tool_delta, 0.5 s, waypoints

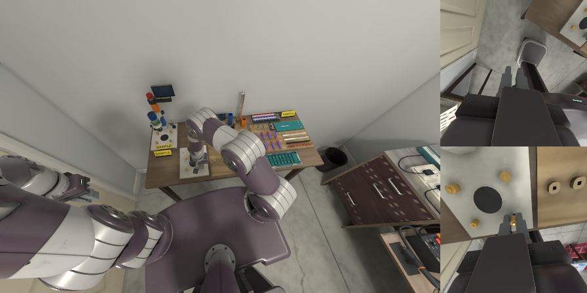R -119 845 368, 1 100 -1, 99 -1 13, 14. L -435 514 109, 0 100 0, 91 0 41, 13. Base. Camera 892, 0 86 52, 100 0 0

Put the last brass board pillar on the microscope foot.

R499502504501501500486 L500499500500500500500
